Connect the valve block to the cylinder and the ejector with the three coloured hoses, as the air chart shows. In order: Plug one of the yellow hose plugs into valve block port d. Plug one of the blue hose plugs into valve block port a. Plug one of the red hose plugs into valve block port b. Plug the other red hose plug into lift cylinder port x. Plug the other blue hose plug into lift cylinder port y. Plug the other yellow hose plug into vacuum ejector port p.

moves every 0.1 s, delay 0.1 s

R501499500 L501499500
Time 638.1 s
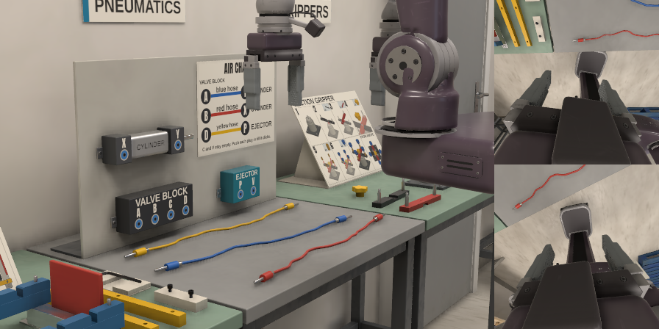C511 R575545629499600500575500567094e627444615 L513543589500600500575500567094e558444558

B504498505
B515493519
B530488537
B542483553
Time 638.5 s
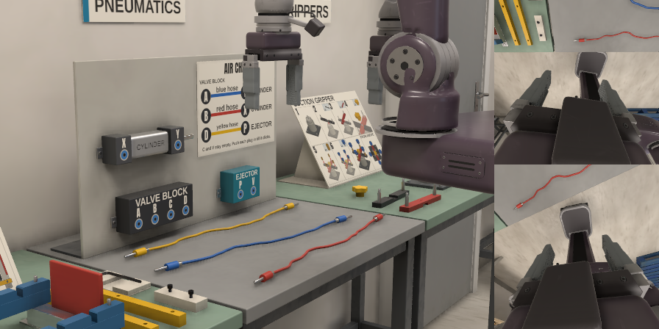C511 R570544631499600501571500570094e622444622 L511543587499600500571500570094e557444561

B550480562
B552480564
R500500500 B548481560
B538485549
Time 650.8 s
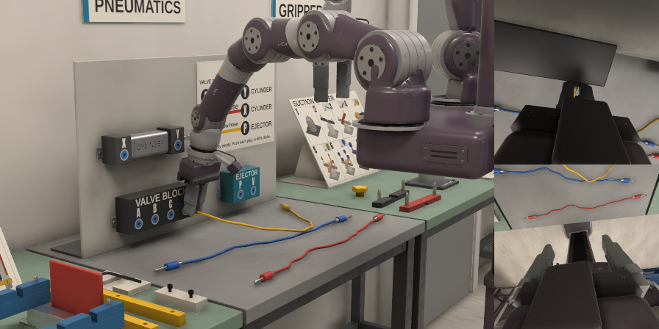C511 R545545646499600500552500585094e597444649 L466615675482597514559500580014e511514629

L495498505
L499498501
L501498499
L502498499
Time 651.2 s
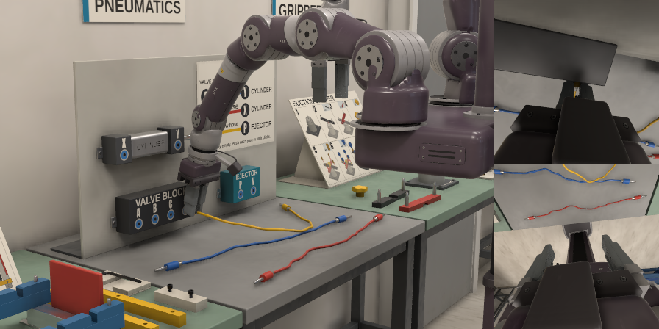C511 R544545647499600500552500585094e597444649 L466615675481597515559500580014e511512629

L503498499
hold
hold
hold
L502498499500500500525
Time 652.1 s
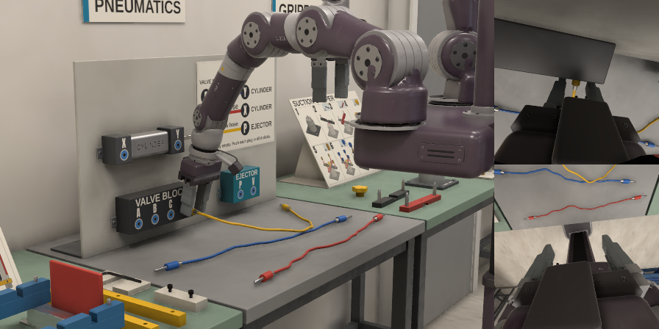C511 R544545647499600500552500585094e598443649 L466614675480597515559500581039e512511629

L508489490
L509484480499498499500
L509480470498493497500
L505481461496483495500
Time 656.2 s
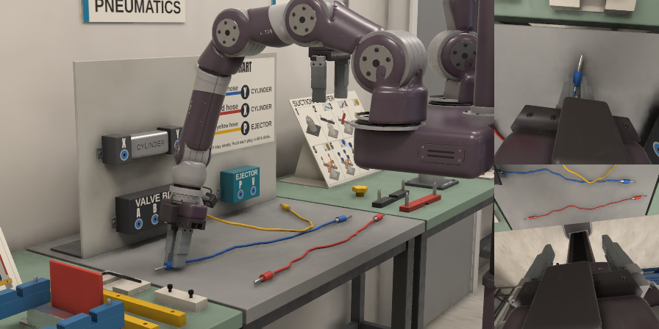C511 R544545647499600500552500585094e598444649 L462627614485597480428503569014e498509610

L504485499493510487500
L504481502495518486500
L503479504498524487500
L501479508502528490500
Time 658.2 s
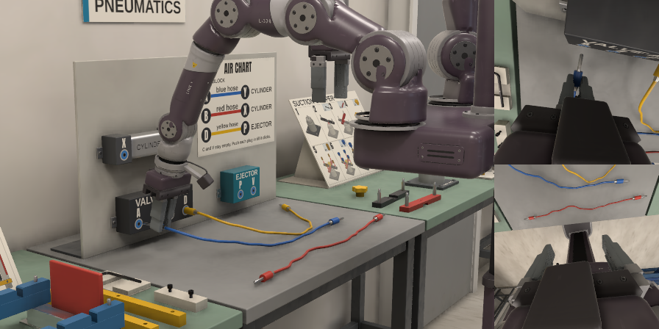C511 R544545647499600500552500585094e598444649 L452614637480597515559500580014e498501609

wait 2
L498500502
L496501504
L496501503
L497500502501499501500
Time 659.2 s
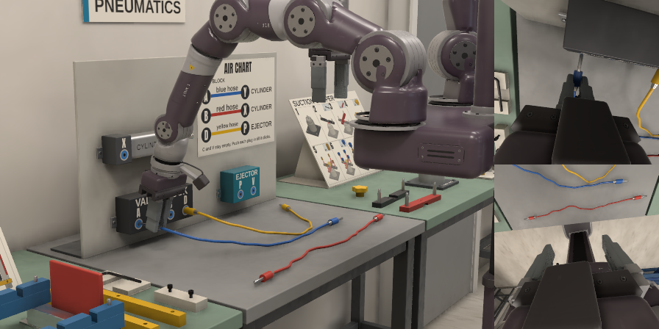C511 R544545647499600500552500585094e598444649 L449615639479597515559500581014e497503610

L495498504
hold
hold
hold
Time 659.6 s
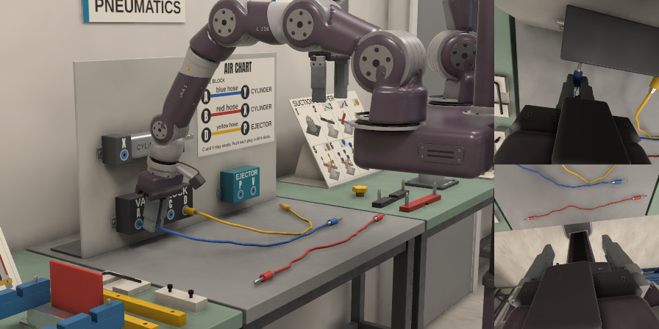C511 R544545647499600500552500585094e598444649 L448615641480597515559500581014e497505610

L496498503
L491498507
L488498509
L487499510
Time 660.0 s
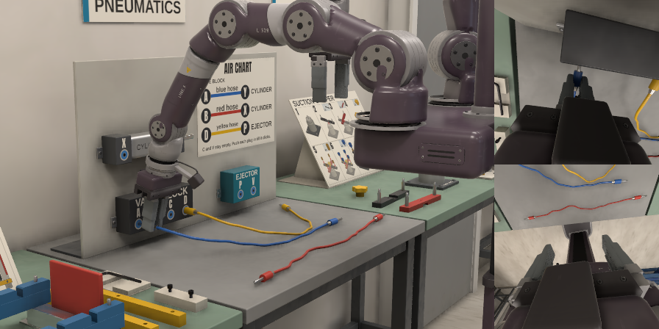C511 R544545647499600500552500585094e598444649 L446615641481597514559500581014e496506610

L487499510
L485499511
L486498511
L488498509
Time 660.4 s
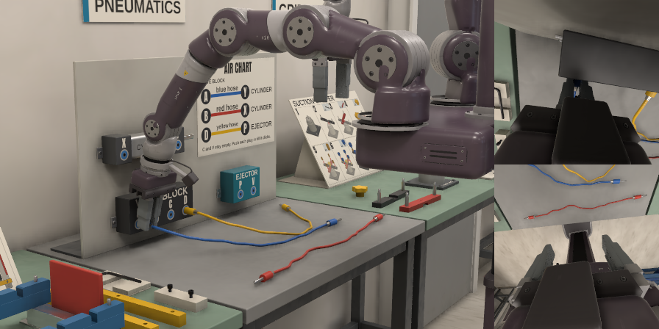C511 R545545646499600500552500585094e598444649 L443615643481597514559500581014e496510611

L488498509
hold
hold
hold
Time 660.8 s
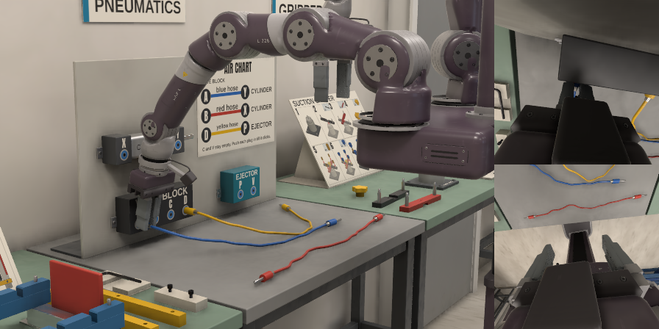C511 R545545646499600500552500585094e598444649 L443615644482597513559500581014e496511611

L494498505
L499498501
L501498499
L502498499
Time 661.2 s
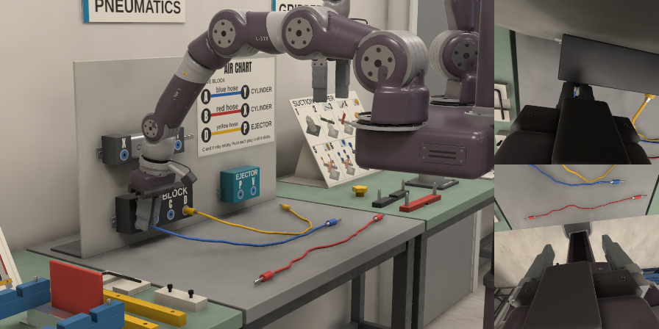C511 R544545647499600500552500585094e598444649 L443615644481597514559500581014e496509611

hold
L502497499
hold
hold
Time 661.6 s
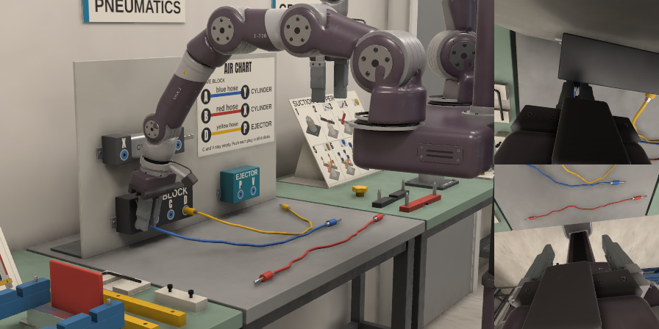C511 R544545647499600500553500585094e598444649 L443615644480597515559500581014e496508611

L502497499501500501525
L501497500
L501497500
L502498499
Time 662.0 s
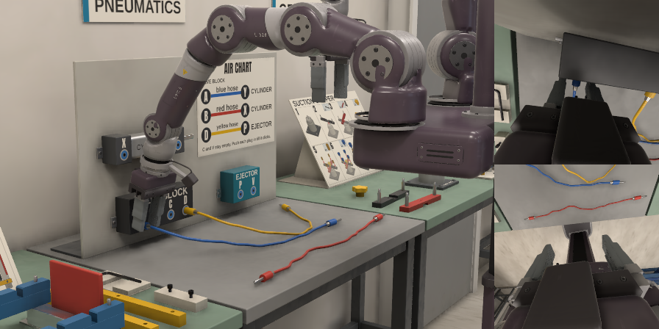C511 R544545647499600500552500585094e598444649 L443615643480597515559500581039e496508611

L506494496
L512490492499500498500
L522484485496499495500
L531481478494497492500
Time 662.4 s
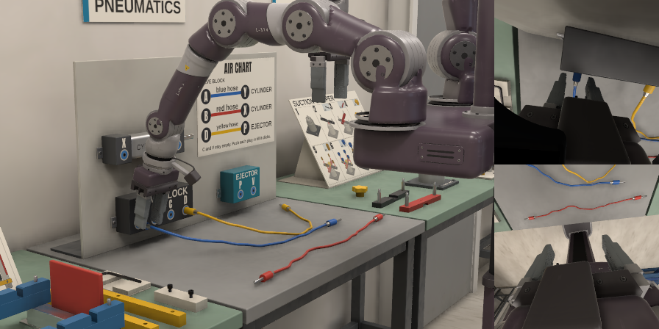C511 R544545647499600500552500585094e598444649 L447612641481597515559499581039e497501610

L537483473491487489500
L540487471489477488500
L542490470488470492500
L544493468488467496500
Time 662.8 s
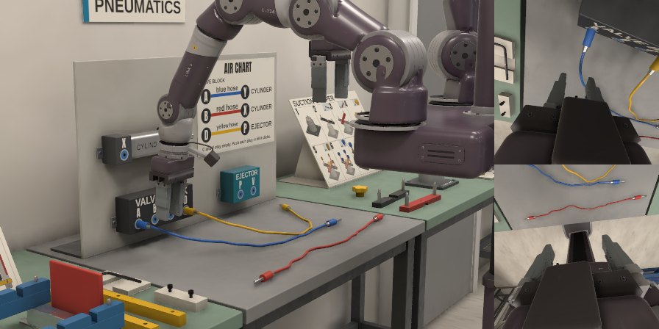C511 R544545647499600500552500585094e598444649 L460606632492600502544501590039e500493609

L545496467489467499500
L545498467490467501500
L545501468491467503500
L545503468491467504500
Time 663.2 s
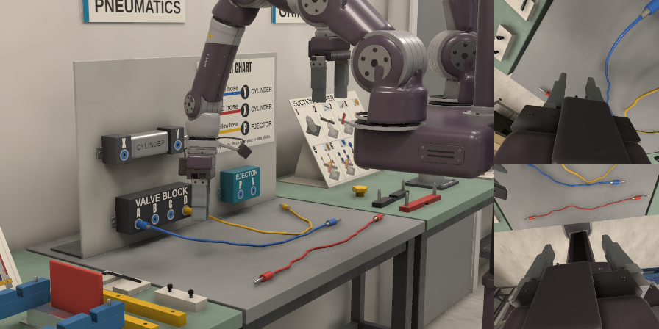C511 R544545647499600500552500585094e598444649 L478604619497599486499514599039e506486610

L544506469492468505500
L542508470493468506500e510501504
Re499500500 L539511473496469509500e511505503
L535514476500471512500
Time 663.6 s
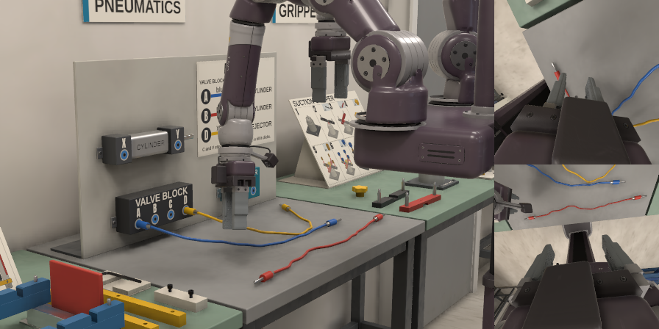C511 R544545647499600500552500585094e597443649 L497607606499596473448522582039e513485611

L528516480503475513500
L522516485504479512500
L515515490504484510500
Re499500500 L509513494504488508500e523515482
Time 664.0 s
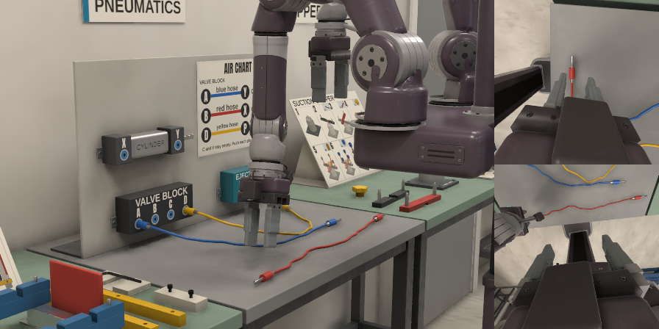C511 R544545647499600500552500585094e597444649 L507614599492596475423509563039e521489607

Re499500500 L504509497503492505500e517511485
L501505499502496502500e509506492
L501501500501499501500
hold
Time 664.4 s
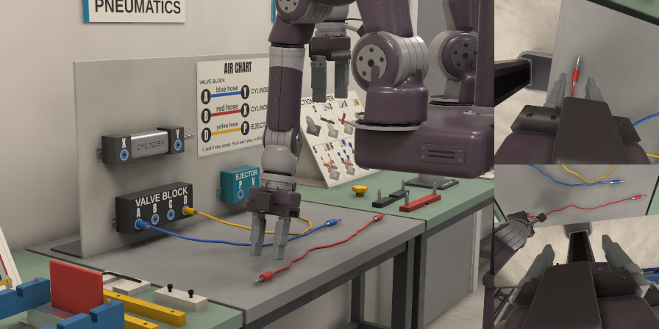C511 R544545647499600500552500585094e597444649 L509618598487597478415500553039e528494602

hold
hold
L502504501
L503509501
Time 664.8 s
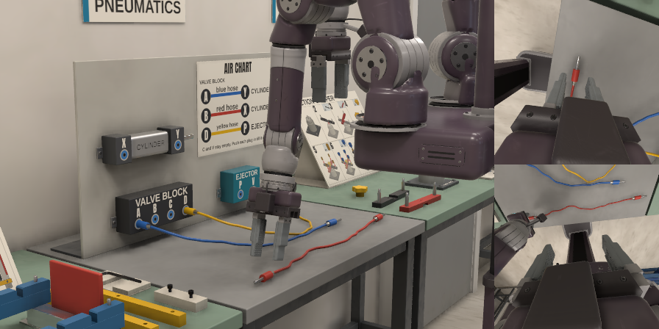C511 R544545647499600500552500585094e598444649 L509618598486597478415500553039e528494601

L503516501
L502520500
L501518500
L501512500
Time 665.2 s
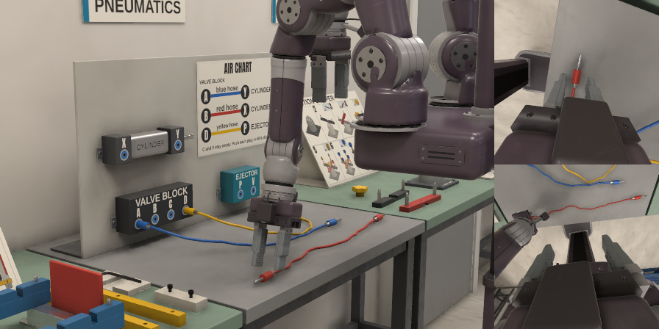C511 R544545647499600500552500585094e598444649 L510624598486597478415500553039e528501603

L501506500
L501503500
hold
hold
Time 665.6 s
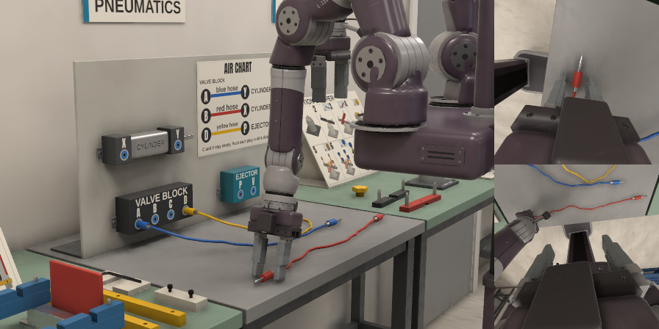C511 R544545647499600500552500585094e598444649 L510628598486597478415500553039e528504603

hold
L501500500500500500461
L501499500
L500499500
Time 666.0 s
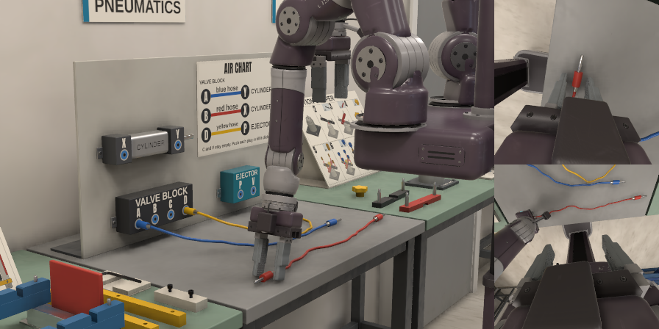C511 R544545647499600500552500585094e598444649 L510628599486597478415500553015e528504603

hold
hold
hold
L501492500498500497500
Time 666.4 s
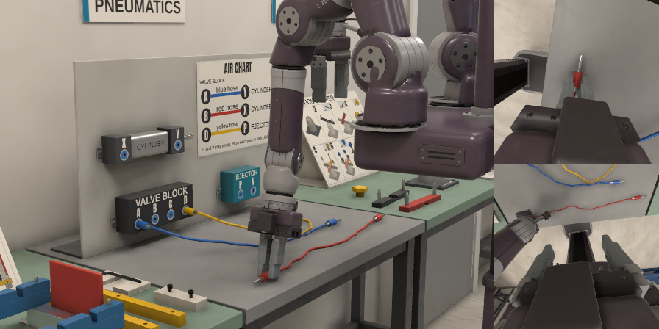C511 R544545647499600500552500585094e598444649 L510628599486597478415500553014e528504603

L500485501496501493500
Re500499500 L496480505494505489500e475482520
L491479510493510487500
L485479517494518486500
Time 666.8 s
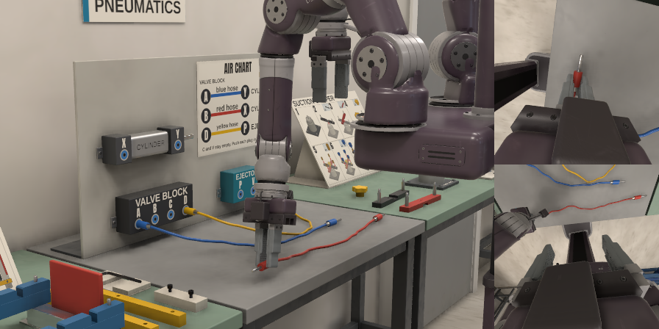C511 R544545647499600500552500585094e598444649 L509622600496596473419512557014e522499607

L480482523497524487500
L475486527502528490500
L471489530505529493500
L469492531507529495500
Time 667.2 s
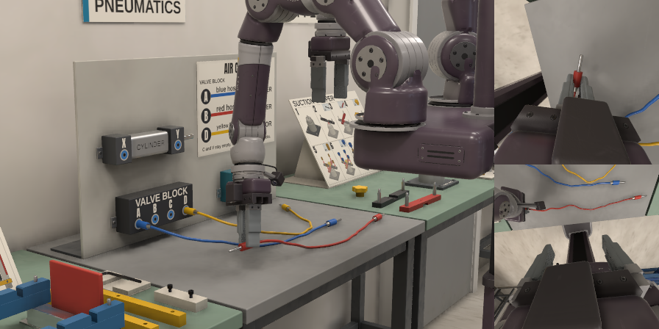C511 R544545647499600500552500585094e598444649 L499615610501596471446525581014e514493614

L468495533508530495500
L468497534508531496500
L468498534508531496500
L468499534508531496500
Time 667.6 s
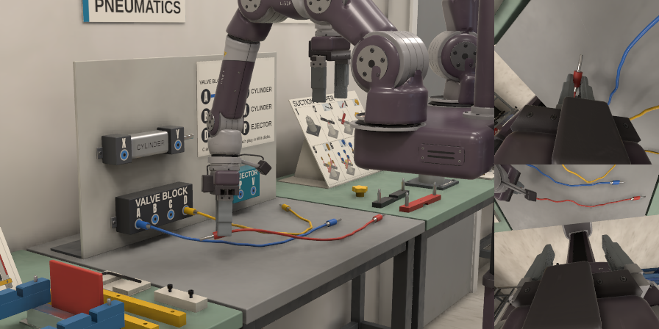C511 R544545647499600500552500585094e598444649 L485613624498598482487518598014e510494615

L468499533509530498500
L467500533510530503500
L468500532512529507500
L472500527512525510500
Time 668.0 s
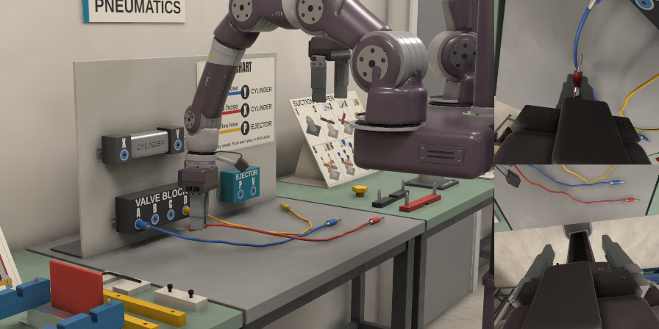C511 R544545647499600500552500585094e598444649 L471614637494600496530506595014e506498616

L477500521511520511500
L483499515508515509500
L488499511505511507500
L492499507503507505500
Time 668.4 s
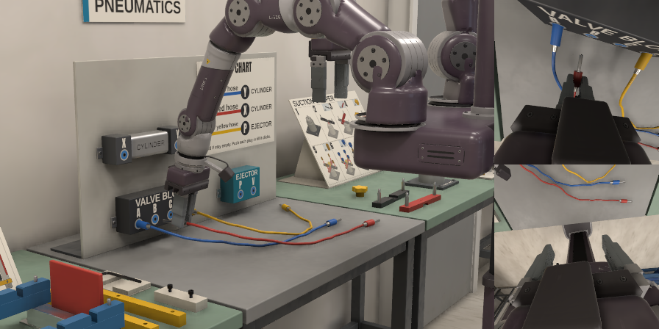C511 R544545647499600500552500585094e598444649 L462614646482598512554500584014e504500615

L496499504502504503500
L499499502501502501500
L501499500
hold
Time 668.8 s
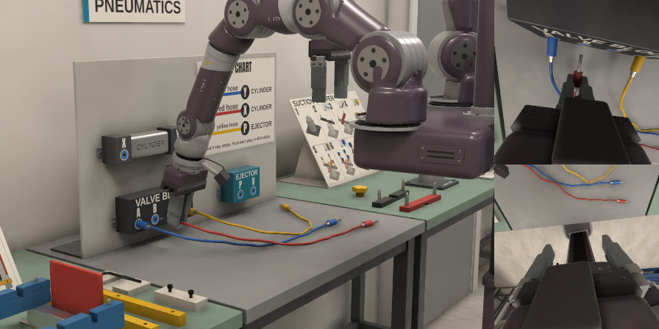C511 R544545647499600500552500585094e598444649 L460614647479597515559500581014e504501615

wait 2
L498500502
L495502505
L495501505
L496500504
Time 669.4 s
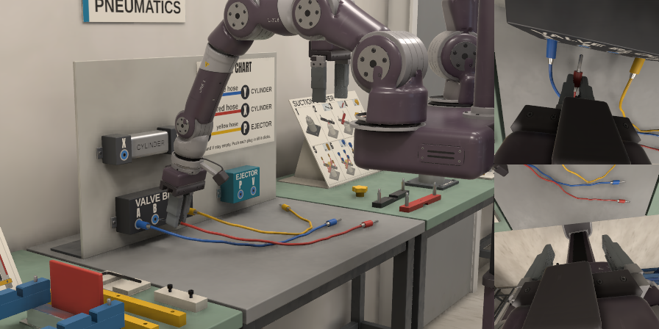C511 R544545647499600500552500585094e598444649 L459614648479597515559500581014e503502615

L496499503
L496499504
L495499504
L494499504
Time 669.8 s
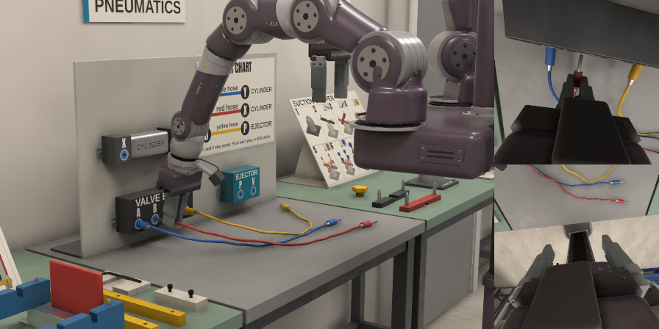C511 R544545647499600500552500585094e598444649 L457615650479597515559500581014e503504616

L495498503
hold
hold
hold
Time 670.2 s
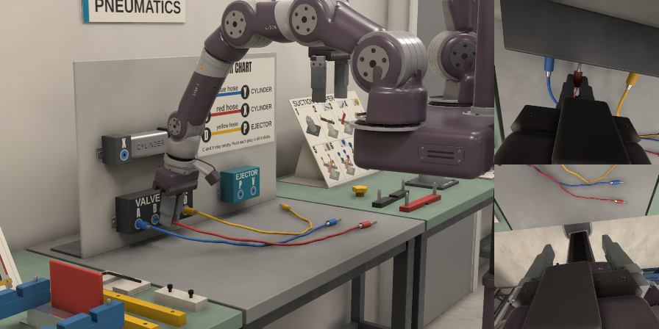C511 R544545647499600500552500585094e598444649 L455615651480597515559500581014e502505616

L496498503
L492498507
L489498509
L487498510
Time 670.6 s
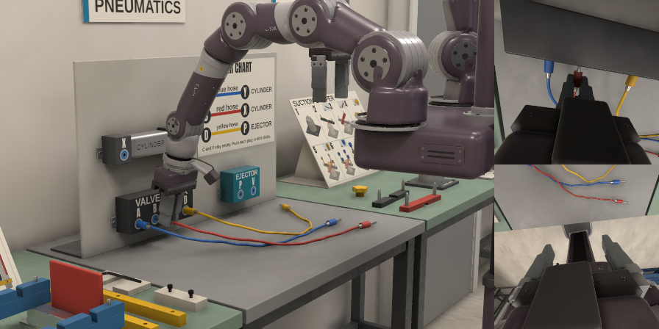C511 R544545647499600500552500585094e598444649 L453615652481597514559500581014e502508617

L487499510
L485499512
L485498512
L488498509
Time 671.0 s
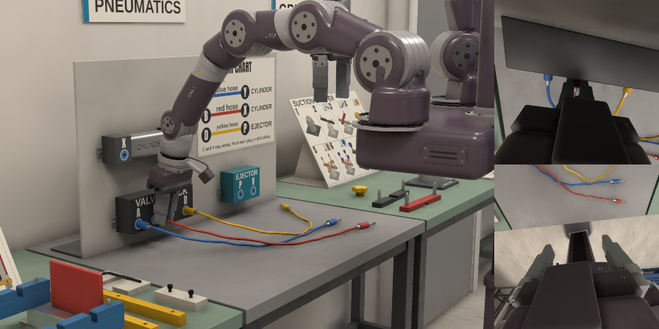C511 R545545646499600500552500585094e598444649 L451615654481597514559500581014e501511617

L489498509
hold
hold
hold
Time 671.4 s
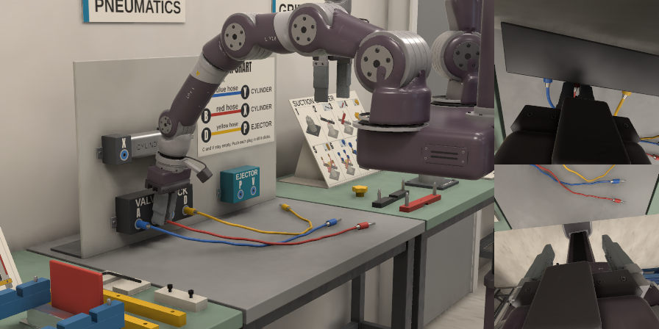C511 R545545646499600500552500585094e598444649 L451615654482597513559500581014e501512617

L494498505
L499498501
L501498500
L503498499
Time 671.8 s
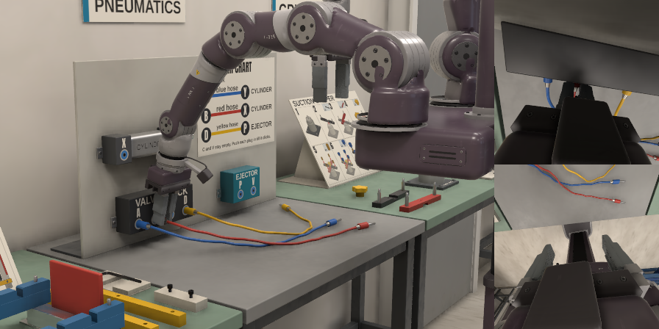C511 R544545647499600500552500585094e598444649 L451615654481597514559500581014e501510617

hold
hold
hold
hold
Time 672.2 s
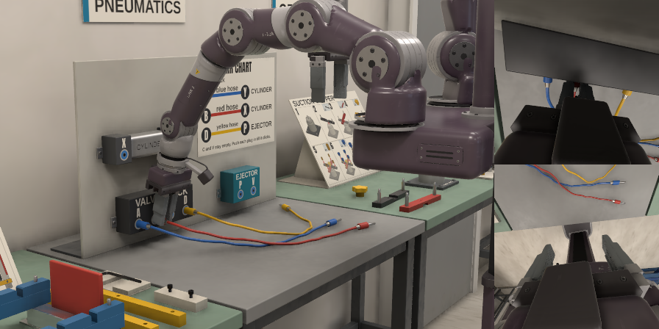C511 R544545647499600500553500585094e598444649 L451615654480597515559500581014e501509617

R505499506500504501460 L502497500501500500525
R509501513501510501460 L501497500
R513508521502517501460 L501497500500500501500
R516517528502522500482 L502498499
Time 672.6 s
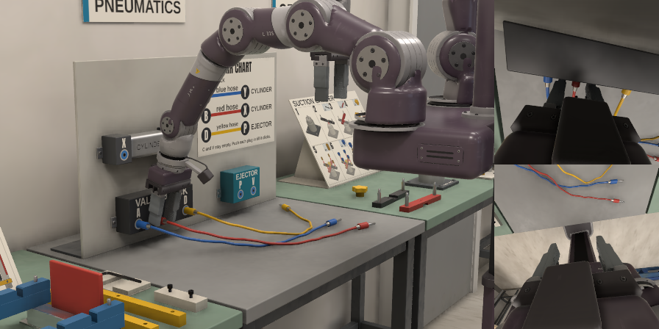C511 R545545649498600500558501582058e599443649 L451615654480597516559499581039e501509617

R518528532501528497500 L506495495
R521537533500532492500 L511491489499500498500
R521541530500533488500 L516485480498500496500
R521543528502533487500 L519479471496500493500
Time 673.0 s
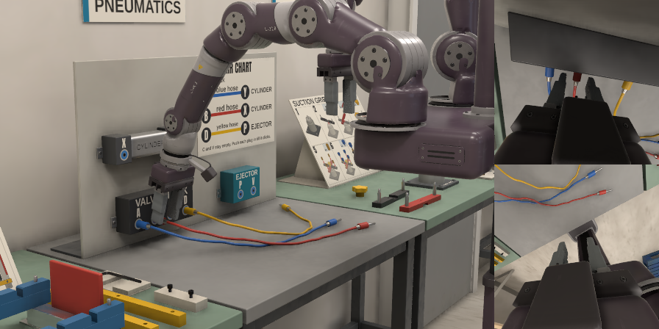C511 R552556662504600500584497554040e593445653 L453613652480597515559500581039e502505616

R520545526505533488500 L522474460493500490500
R519546526508532490500 L522472451491500487500
R517546525510531492500 L519472446491500487500
R516546523512531493500 L516473444492500489500
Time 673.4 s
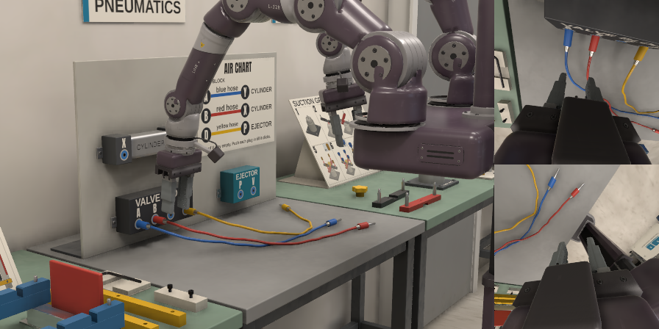C511 R560578676522597499597478503040e570459668 L462602635494600506559499581039e503489607

R515546521513530494500 L513474442494500491500
R513546520514529496500 L510475441495500493500
R511546519515529499500 L508476441495500494500
R510545518516528503500 L506477441496500495500
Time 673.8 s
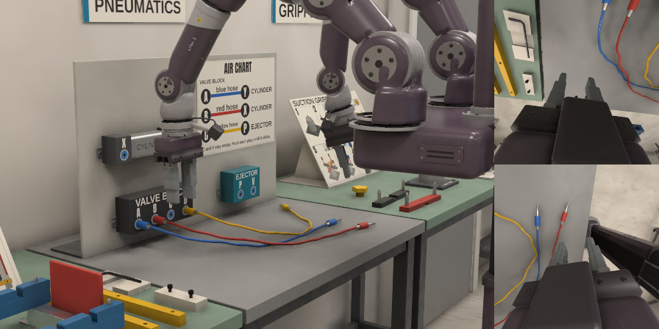C511 R565595684530595503589473463040e561472676 L467592614504600500559498581039e504480597

R508540515515525507500 L504478441497500498500
R505533510514521509500 L503479443499500501500
R502525506511516508500e520525490 L502482449501500504500e504489481
R501518504508511507500e520519489 L500485456502500505500e502491485
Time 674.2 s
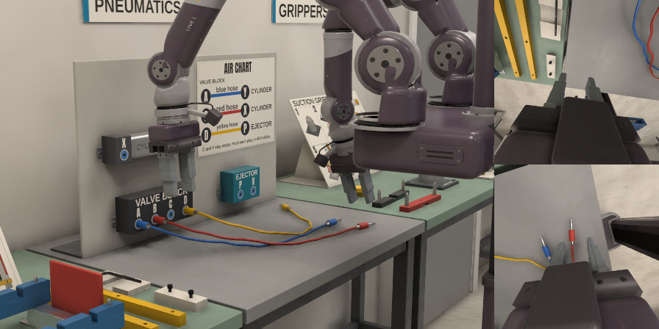C511 R568612690526596511570489429040e561488679 L469584590507600497559498581039e506471583

R500511503505507505500 L499488466502500504500
R500506501503504503500 L499491475501500503500
L499495485500500502500
R500500501 L500497491
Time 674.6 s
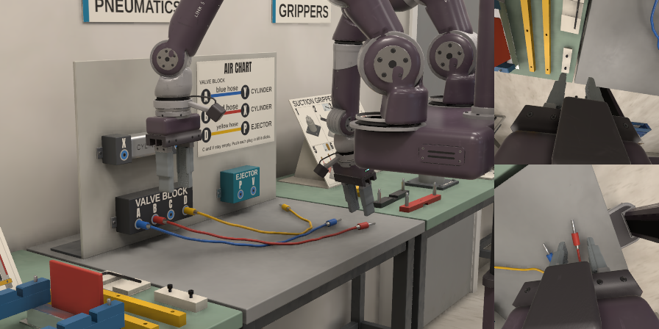C511 R568618691522596516561499421040e566494676 L468579576501600500559499581039e509465573

hold
hold
hold
hold
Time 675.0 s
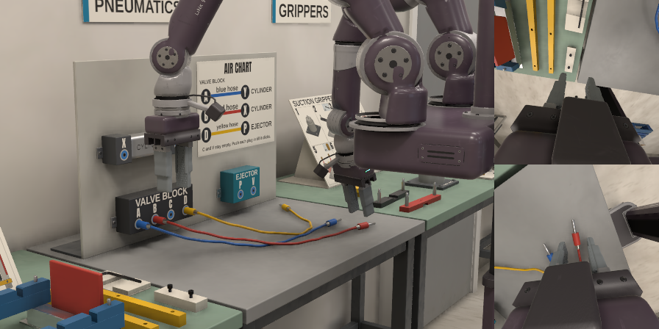C511 R568618692521596516561500421040e567495676 L468578573501600500559500581039e510465572

hold
R502499500
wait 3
R501508501e505509499 Le499500500
R502516502500500501500e507517499 Le498500500
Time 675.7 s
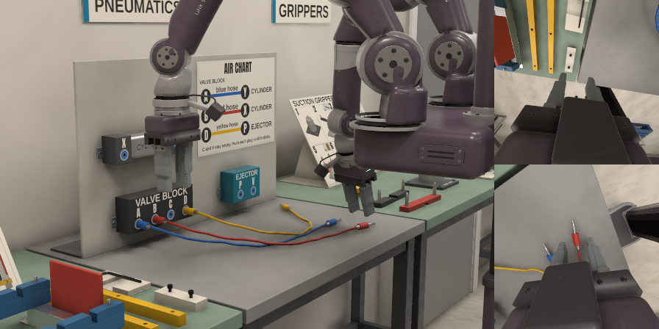C511 R568618692521596516561500421040e567494676 L468578573501600500559500581039e510465572

R502518501e506519499 L502499500e498500500
R501516500
R501512500
R501507500
